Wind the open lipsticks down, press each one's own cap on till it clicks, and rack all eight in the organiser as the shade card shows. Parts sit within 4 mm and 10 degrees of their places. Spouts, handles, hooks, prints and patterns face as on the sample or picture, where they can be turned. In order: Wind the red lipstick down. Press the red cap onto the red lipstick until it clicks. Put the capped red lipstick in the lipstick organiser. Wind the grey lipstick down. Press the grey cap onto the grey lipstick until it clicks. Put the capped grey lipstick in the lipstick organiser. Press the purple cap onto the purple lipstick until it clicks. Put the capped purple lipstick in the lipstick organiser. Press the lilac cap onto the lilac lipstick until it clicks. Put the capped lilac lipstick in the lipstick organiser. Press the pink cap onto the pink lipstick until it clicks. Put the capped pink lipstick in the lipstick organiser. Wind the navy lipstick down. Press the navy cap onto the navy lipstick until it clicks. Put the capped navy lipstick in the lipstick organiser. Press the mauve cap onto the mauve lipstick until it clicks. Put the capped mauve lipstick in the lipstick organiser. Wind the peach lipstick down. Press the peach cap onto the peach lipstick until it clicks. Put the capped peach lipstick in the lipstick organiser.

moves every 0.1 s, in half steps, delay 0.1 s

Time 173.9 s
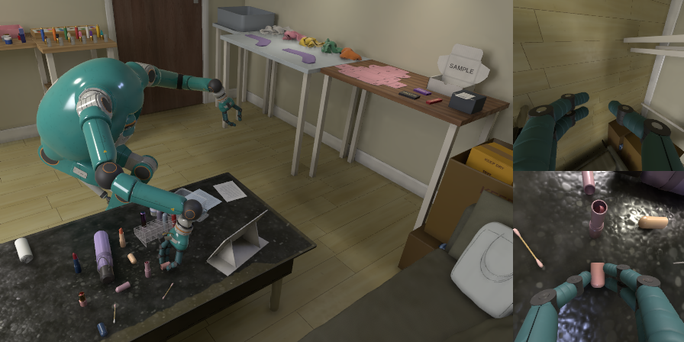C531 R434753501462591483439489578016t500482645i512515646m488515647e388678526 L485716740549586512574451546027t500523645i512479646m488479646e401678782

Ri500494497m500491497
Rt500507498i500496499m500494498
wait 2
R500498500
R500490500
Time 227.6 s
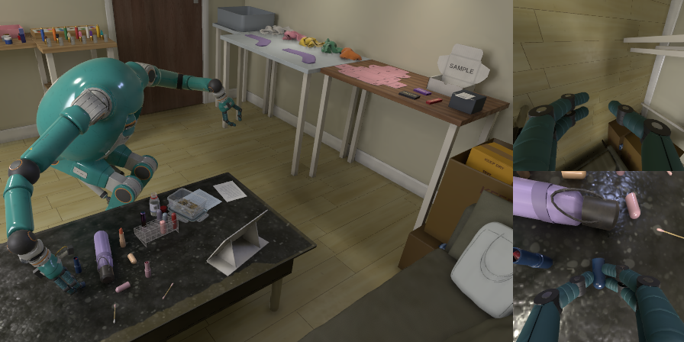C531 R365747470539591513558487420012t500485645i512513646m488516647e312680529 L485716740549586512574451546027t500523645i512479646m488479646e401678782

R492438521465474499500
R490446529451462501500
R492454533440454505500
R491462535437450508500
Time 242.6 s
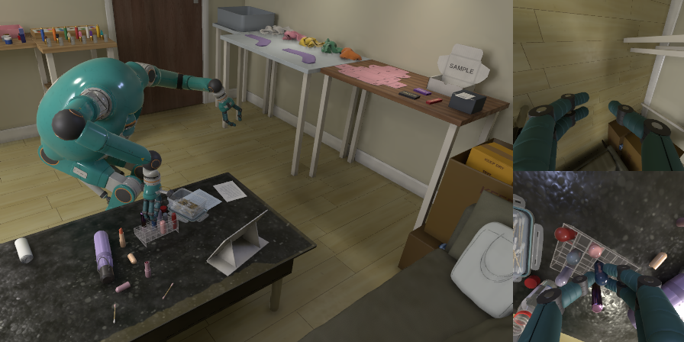C531 R416734544499600493475493403009t500488645i512514646m488514646e368628518 L485716740549586512574451546027t500523645i512479646m488479646e401678782

R500516500
R500508502
hold
R500500500
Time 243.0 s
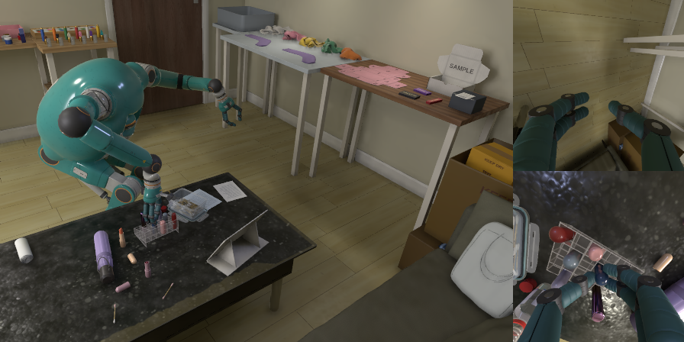C531 R416737544499600493475493403009t500488645i512514646m488514646e370627519 L485716740549586512574451546027t500523645i512479646m488479646e401678782

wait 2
Ri500492497m500493498
R500498500498500500500t500505498i500496499m500497499
Rt500499500i500501500m500500499
Rt500498500i500502500m500501500
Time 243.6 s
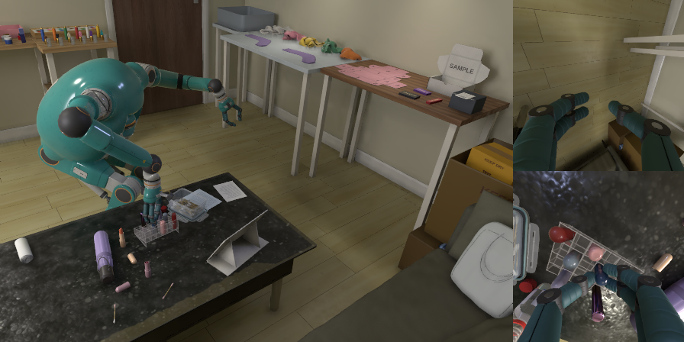C531 R416736544499600492475492404010t500488645i512515646m488515647e370627519 L485716740549586512574451546027t500523645i512479646m488479646e401678782

Rt500497500i500503500m500503500
Rt500497500i500504500m500504500
R500498500t500492500i500507500m500507500
R500492500i500504500m500504500
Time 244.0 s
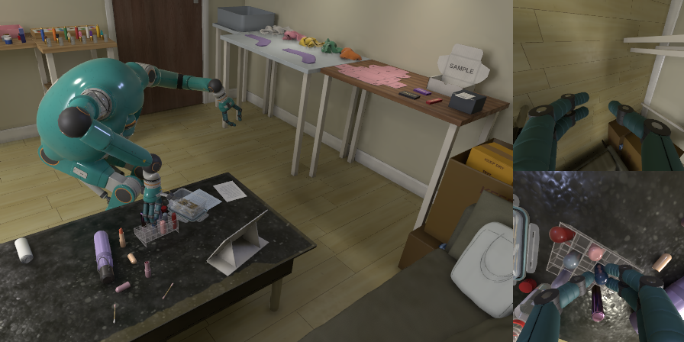C531 R416736544499600492475492404017t500484645i512519646m488518647e370627519 L485716740549586512574451546027t500523645i512479646m488479646e401678782

R500486500
R502472500t500497500
R499458494502498500500
R496450467502490500500e413562475
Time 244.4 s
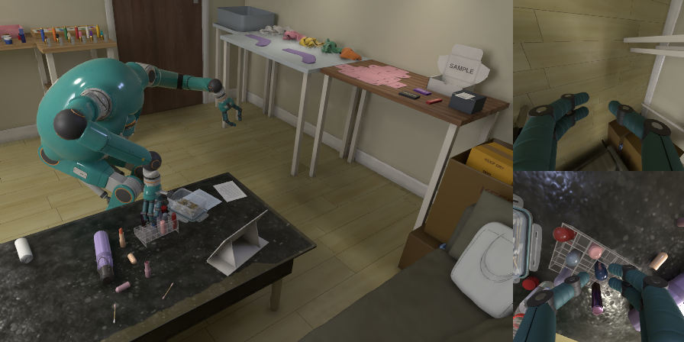C531 R416731544499600492475492404027t500477645i512522646m488521647e362632516 L485716740549586512574451546027t500523645i512479646m488479646e401678782

R490454435504482501500e404572481
R484474405504474501500e410564493
R481496388504468501500
R478510380504466503500
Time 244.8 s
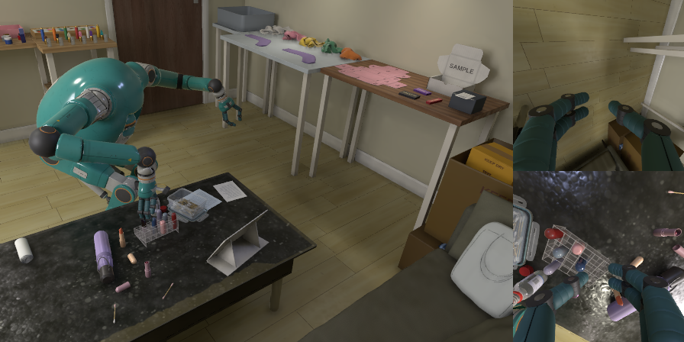C531 R414724528500600495490495401028t500477645i512522646m488521647e342646513 L485716740549586512574451546027t500523645i512479646m488479646e401679782

R482518380504466501500
R482528382502468500500
R482534384502468498500
R483540387502468498500e512510500
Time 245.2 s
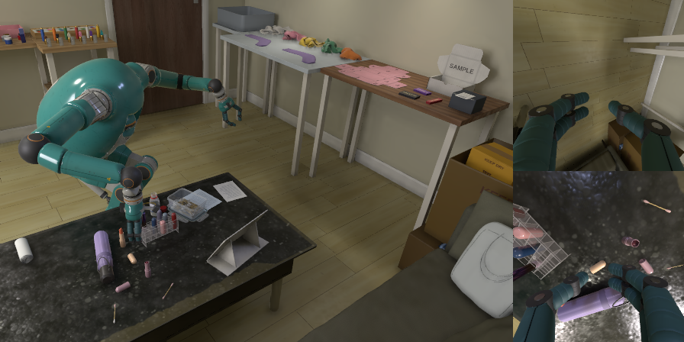C531 R409728501499600498514498401028t500477645i512522646m488521647e339650514 L485716740549586512574451546027t500523645i512479646m488479646e401679782

R482548391502468498500e527510499
R486552404500472498500
R489556420500478498500
R493550452500486498500
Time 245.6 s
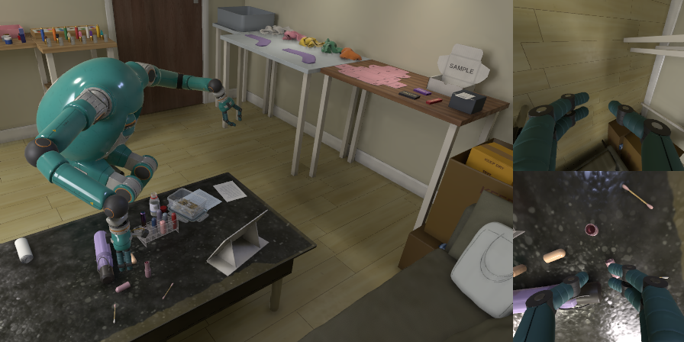C531 R405739478500600500535500406028t500477645i512522646m488521647e346656514 L485716740549586512574451546027t500523645i512479646m488479646e401678782

R496536479498492500500
R497518493
hold
R502500500
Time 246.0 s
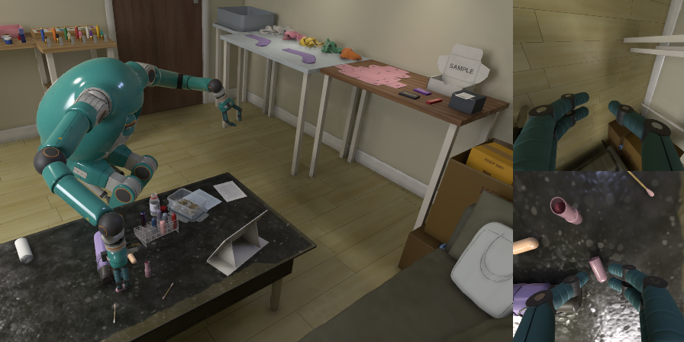C531 R404745473500600500540500408028t500477645i512522646m488521647e347660514 L485716740549586512574451546027t500523645i512479646m488479646e401678782

hold
R500502500t500498500i500502500m500502500
R500514500
R500526500m500502500
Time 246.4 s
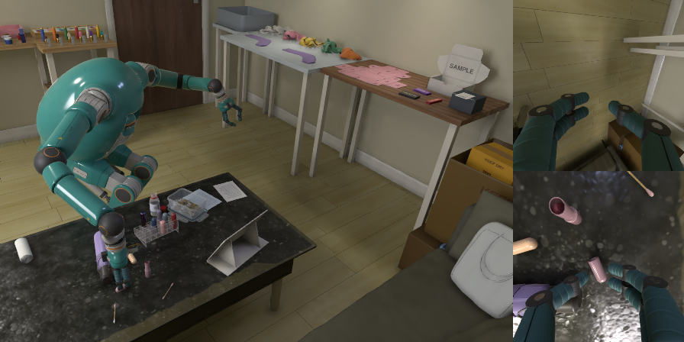C531 R404746473500600500540500408030t500476645i512523646m488522647e348661514 L485716740549586512574451546027t500523645i512479646m488479646e401678782

R500528500
R500524500
R500518500
R500514500
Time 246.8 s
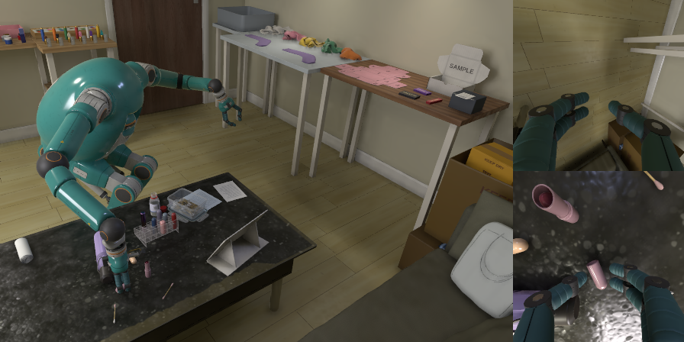C531 R404751474500600500540500408032t500475645i512524647m488524647e349665515 L485716740549586512574451546027t500523645i512479646m488479646e401678782

R500510500
R500506500
hold
hold
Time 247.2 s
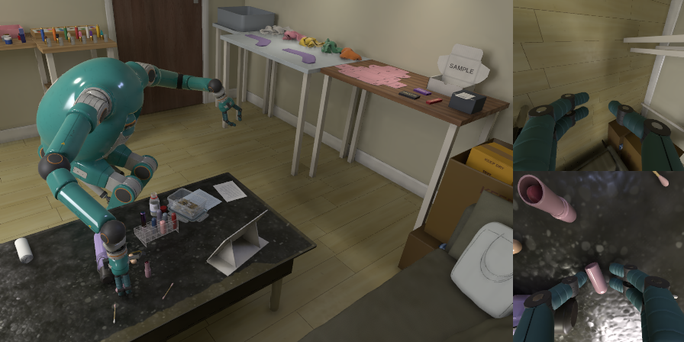C531 R404753473500600499540499408031t500475645i512523646m488523646e349666515 L485716740549586512574451546027t500523645i512479646m488479646e401678782

R500502502t500505500i500496500m500496500
R500500502
Rt500505500i500495500
Rt500505500i500495500m500496500
Rt500505500i500495500
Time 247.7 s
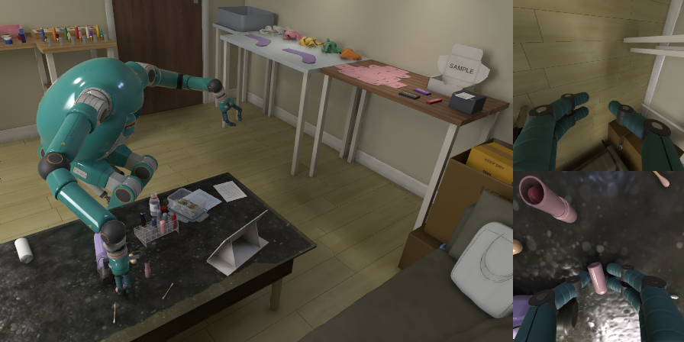C531 R404753474500600500540500408021t500481645i512518646m488519646e349666515 L485716740549586512574451546027t500523645i512479646m488479646e401678782

Rt500505500i500495500m500496500
Rt500499500i500495500m500501500
Rt500503499i500498499m500499500
Rt500507497i500497498m500496499
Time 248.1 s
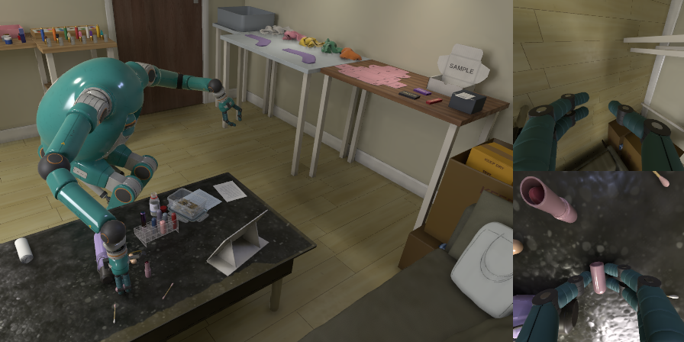C531 R404753474500600500540500408018t500482646i512515647m488518646e349666515 L485716740549586512574451546027t500523645i512479646m488479646e401678782

Rt500511496i500495498m500493498
Ri500494498
Ri500493498
Rm500493498
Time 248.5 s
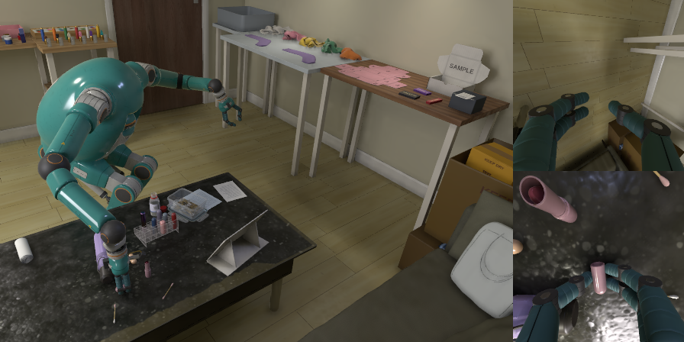C531 R404753474500600500540500408016t500484645i512516646m488517646e349666515 L485716740549586512574451546027t500523645i512479646m488479646e401678782

R500498500
R500490500
R500476500
R501446504
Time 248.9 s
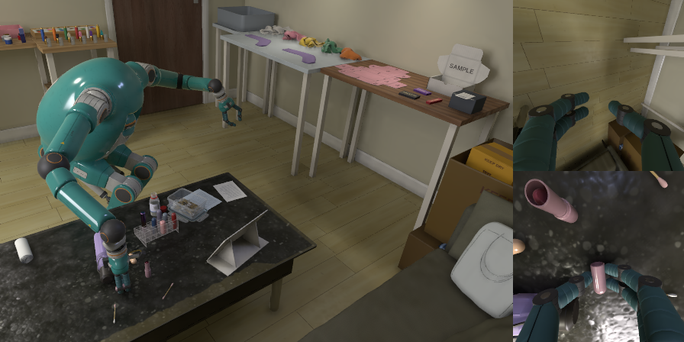C531 R404750474500600500540500408015t500484645i512516646m488517646e348664514 L485716740549586512574451546027t500523645i512479646m488479646e401678782

R505418515
R518410544500498500500
R533418574500496500500
R542448598500494500500
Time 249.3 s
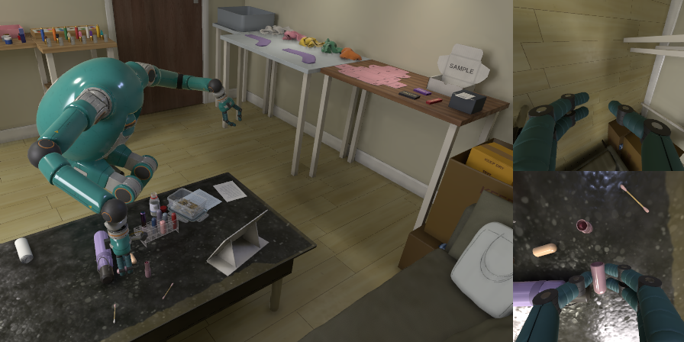C531 R408732483500600499541499409015t500484645i512516646m488517646e344650513 L485716740549586512574451546027t500523645i512479646m488479646e401678782

R546482611
R545522606502496502500
R539550591e558478497
R527560562500498500500
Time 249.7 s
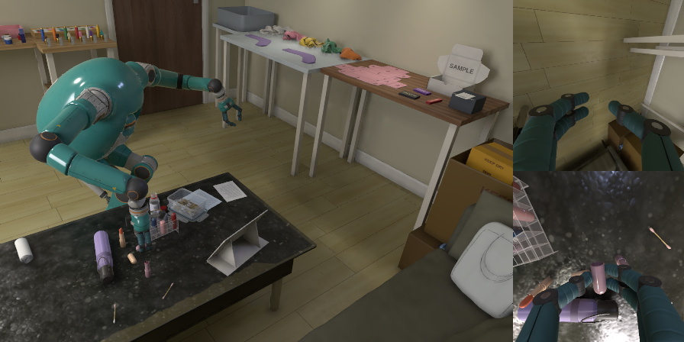C531 R418736506499600500545500410015t500484645i512516646m488517646e351645513 L485716740549586512574451546027t500523645i512479646m488479646e401678782

R514562535
R507554516
R505542507
R502522502
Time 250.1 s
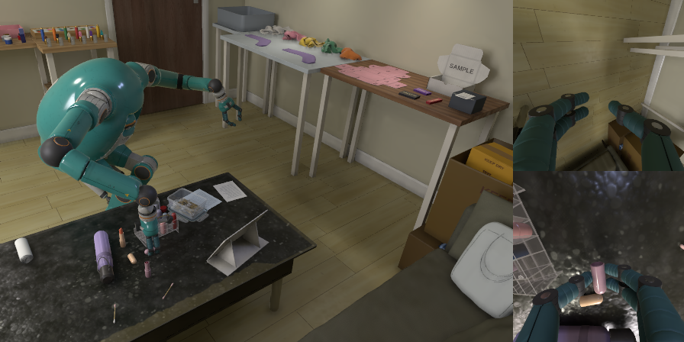C531 R420747511500600499545500411015t500484645i512516646m488517646e355652513 L485715740549586512574451546027t500523645i512479646m488479646e401678782

hold
hold
hold
R500502500500488498500
R500504500498480498500
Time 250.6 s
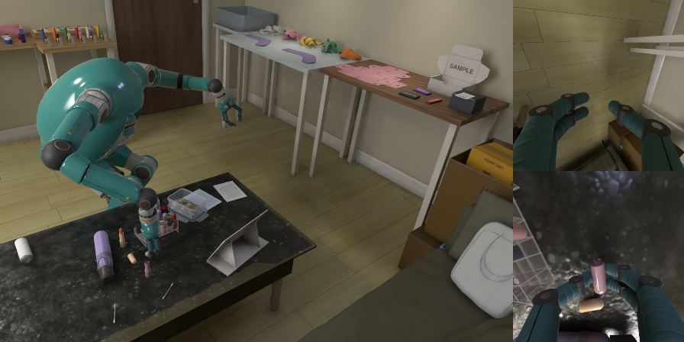C531 R420748511500600500546500411015t500484645i512516646m488517646e355653513 L485716740549586512574451546027t500523645i512479646m488479646e401678782

R500510500498484498500
R500516502498492498500
R500518500
R500516500500498500500
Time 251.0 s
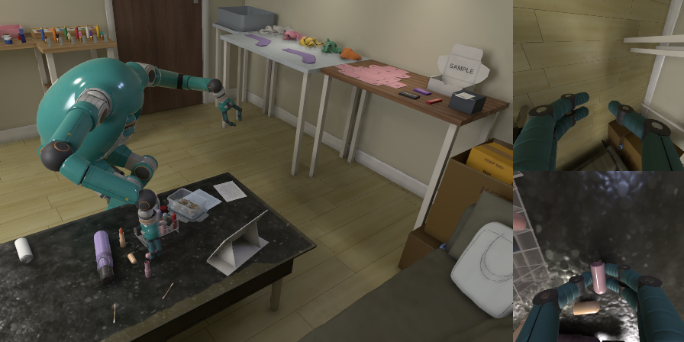C531 R420751511502600499555498416015t500484645i512516646m488517646e354656513 L485716740549586512574451546027t500523645i512479646m488479646e401678782

R500514500
R500512500
hold
hold
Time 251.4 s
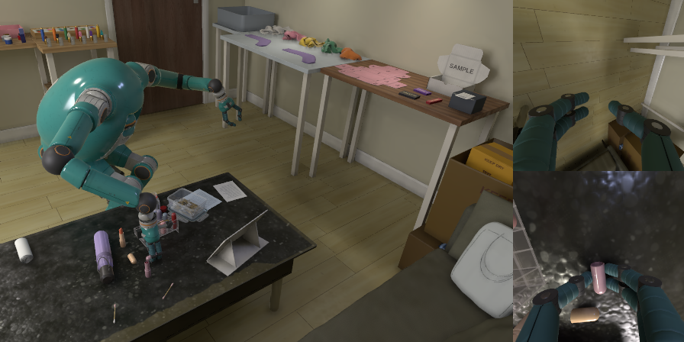C531 R420753511502600499555498417015t500484645i512516646m488517646e354658513 L485716740549586512574451546027t500523645i512479646m488479646e401678782

Rt500506498i500494498m500495499
R498500500t500502499i500498499m500498499
Rt500499500i500501500m500501500
R500500500t500498500i500502500m500502500
Rt500497500i500503500m500503500
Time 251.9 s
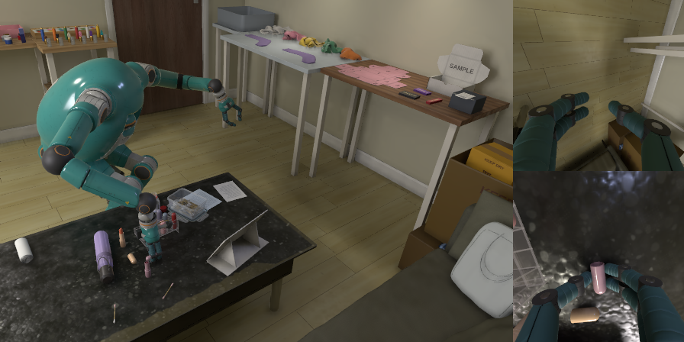C531 R420753511502600499555498417018t500483645i512517646m488518646e354658513 L485716740549586512574451546027t500523645i512479646m488479646e401678782

R500498500t500496500i500504500m500504500
R500490500t500497500m500502500
R500480500t500498500
R500468498501500496500t500498500i500502500
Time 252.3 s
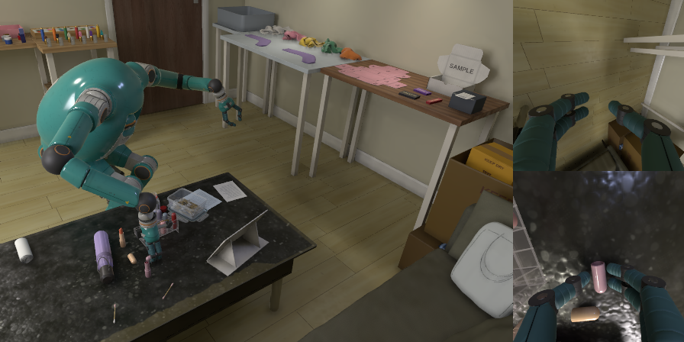C531 R420752511502600499555498417025t500479645i512520647m488521646e354655513 L485716740549586512574451546027t500523645i512479646m488479646e401678782

R498462498503500493500i500501500
R494474499507498485500e484448499 Le500500500
R492488498511494476500e461474501 Le500502500
R491496496517490465500m500501500e422520501
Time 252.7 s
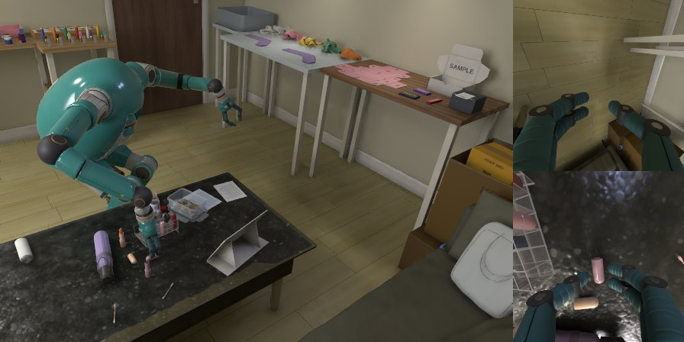C531 R419746511510599503556496417027t500477645i512522647m488521646e350646513 L485716740549586512574451546027t500523645i512479646m488479646e401678782

R488496489519490457500e392554510
R488498488513494464500
R491502492509496475500
hold
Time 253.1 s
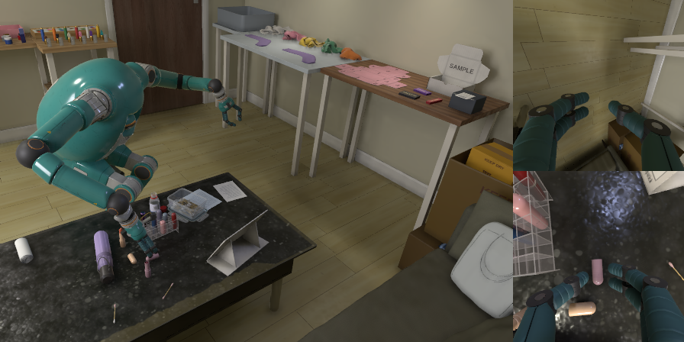C531 R417745510536592515559490420028t500477645i512522647m488522646e331657516 L485715740549586512574451546027t500523645i512479646m488479646e401679782

hold
hold
R500502502500500500500
R500504502
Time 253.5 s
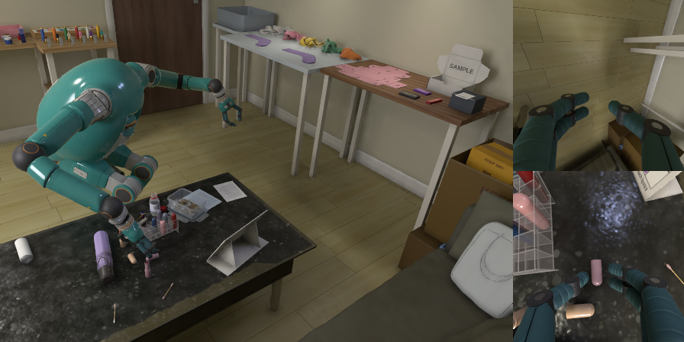C531 R417745510538591516560489421028t500477645i512522647m488522646e331658516 L485716740549586512574451546027t500523645i512479646m488479646e401679782

R500516500500498500500
R500528500
R500528500
R500524500
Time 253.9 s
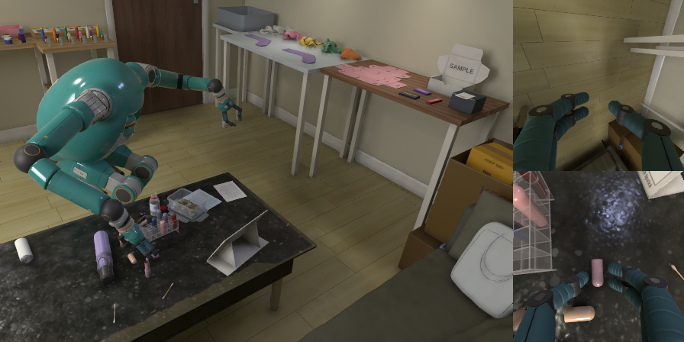C531 R417749510538591517560489421028t500477645i512522647m488522646e332661516 L485716740549586512574451546027t500523645i512479646m488479646e401679782

R500520500
R500516500
R500510500
hold
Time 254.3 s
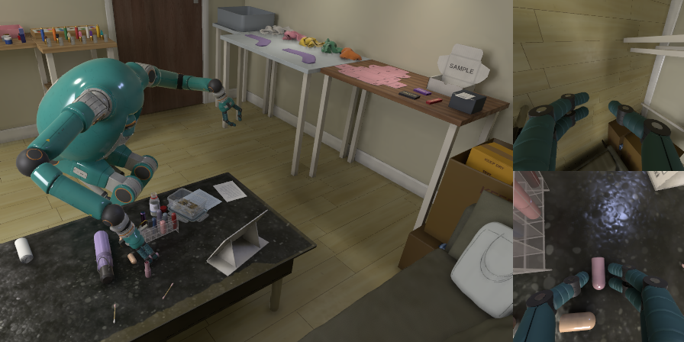C531 R417753510538591517560489421027t500478645i512522647m488522646e332663516 L485716740549586512574451546027t500523645i512479646m488479646e401679782

R498506500
hold
Rt500499501m500499500
hold
Rt500503501i500496500m500496500
R500504500t500504500i500495500m500496500
R500502498500500500500t500505500i500495500m500496500
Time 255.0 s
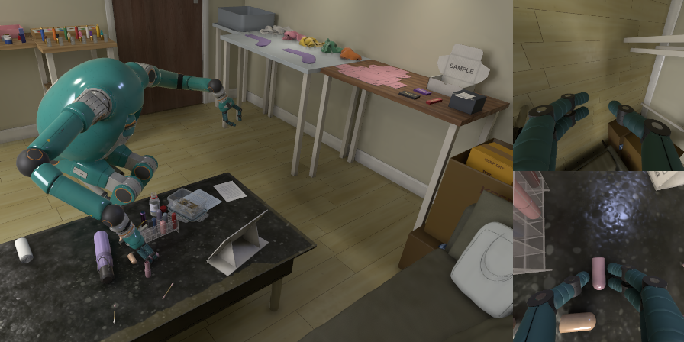C531 R417753510538591517560489421023t500480645i512519647m488520646e332663516 L485716741549586512574451546027t500523645i512479646m488479646e401679782

Rt500505500i500495500m500496500
Rt500505500i500495500m500496500
R498502502t500505500i500495500m500496500
Rt500499500i500499500m500495500
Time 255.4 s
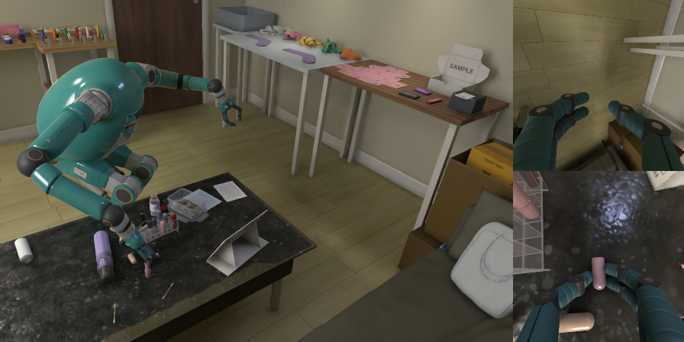C531 R417752509539591516560489421015t500484646i512515647m488518647e332663516 L485716740549586512574451546027t500523645i512479646m488479646e401679782

Rt500503498i500497498m500498499
Rt500507497i500494497m500495498
Rt500511495i500493497m500494497
Rt500510496
hold
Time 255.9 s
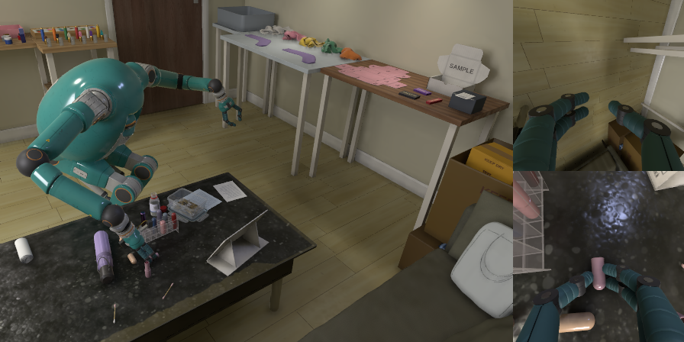C531 R417753510539591516560489421013t500485645i512513646m488517646e332663516 L485716740549586512574451546027t500523645i512479646m488479646e401679782

Rt500505499i500496499m500496499
Rt500504499i500497499
R500500500
R500492500
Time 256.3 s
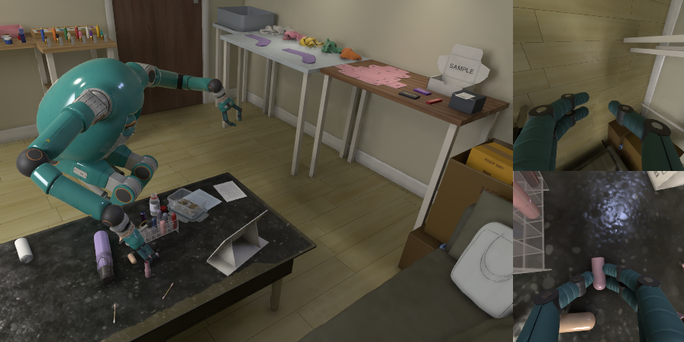C531 R417752510539591517560489421014t500485645i512514646m488517646e332663516 L485716740549586512574451546027t500523645i512479646m488479646e401679782

R500478500498498500500m500496499
R501454496491490496500t500505498
R502436490481478494500t500506498i500497499m500495499
R503438484465462489500
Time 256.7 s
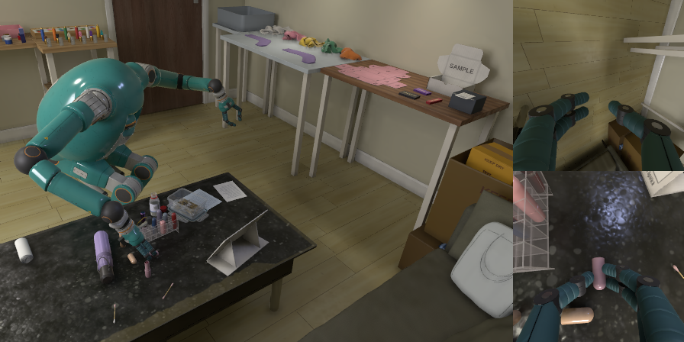C531 R417745509539591514564484425013t500485645i512513646m488517646e330657516 L485716740549586512574451546027t500523645i512479646m488479646e401679782

R505448476452448487500
R505458474447444488500
R505466473445444491500m500494498e485474501
R503472472444444493500e491474502
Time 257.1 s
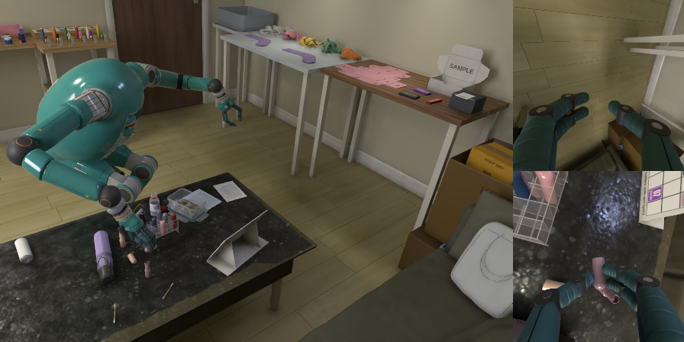C531 R419734504544590498584458466012t500486645i512513646m488517647e326651517 L485716740549586512574451546027t500523645i512479646m488479646e401678782

R505474474443444497500
R505478474443446501500
R505482474442448503500
R505484474442448507500
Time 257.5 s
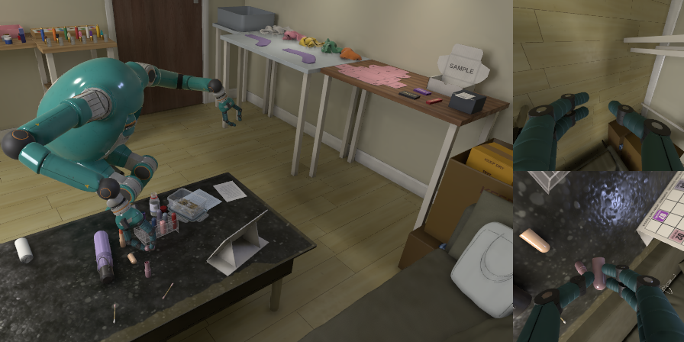C531 R420729498549585481586455523012t500486645i512513646m488517646e324647517 L485716740549586512574451546027t500523645i512479646m488479646e401678782

R505488474441450509500
R505498474441454511500
R503506476445458512500
R503514482462470509500
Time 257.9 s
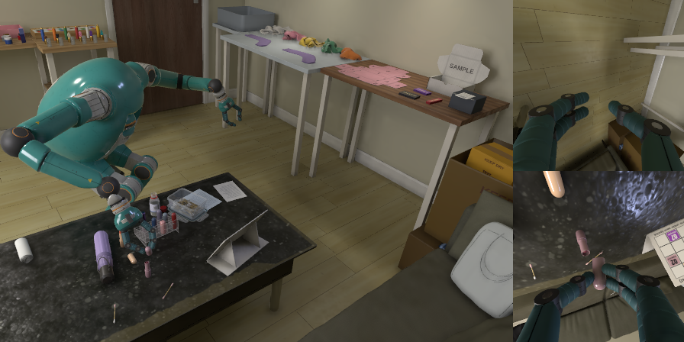C531 R421727492554576465571482569012t500486645i512513646m488517646e325646517 L485716740549586512574451546027t500523645i512479646m488479646e401678782

R502520490477484506500
R501514496489494502500
hold
hold
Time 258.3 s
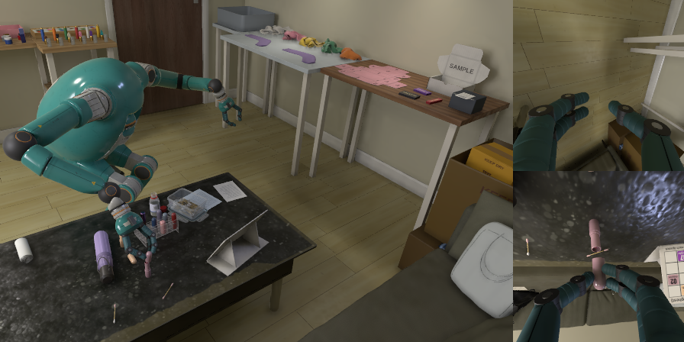C531 R422730490556573460562496578012t500486645i512513646m488517646e326649517 L485716740549586512574451546027t500523645i512479646m488479646e401678782

hold
R498508500502500502500
R496516499501500504500m500493497
R496514499
